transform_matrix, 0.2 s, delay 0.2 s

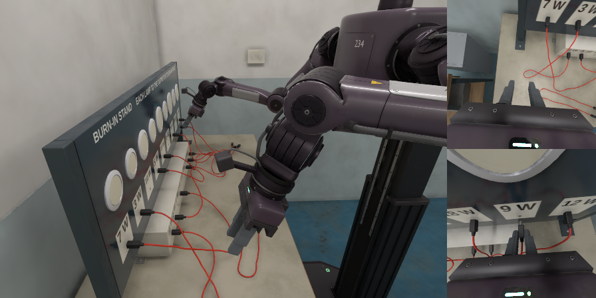R 649 -471 183, 55 0 -84, 0 -100 0, 12. L 466 345 258, 41 0 -91, 0 -100 0, 30. Base. Camera 495 669 596, -3 -90 -43, -100 3 -1
right matrix: 0.837 -0.002 0.548 0.649 0.000 -1.000 -0.003 -0.471 0.548 0.003 -0.837 0.183; gripper: 0.012
left matrix: 0.912 -0.001 0.409 0.466 -0.001 -1.000 0.001 0.345 0.409 -0.001 -0.912 0.258; gripper: 0.030
base: 0.000 0.000 0.000

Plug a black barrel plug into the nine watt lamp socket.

right matrix: 0.835 -0.005 0.550 0.672 -0.001 -1.000 -0.007 -0.471 0.550 0.005 -0.835 0.185; gripper: 0.000
left matrix: 0.912 -0.001 0.409 0.465 -0.001 -1.000 0.000 0.346 0.409 -0.001 -0.912 0.258
base: 0.000 0.000 -0.001
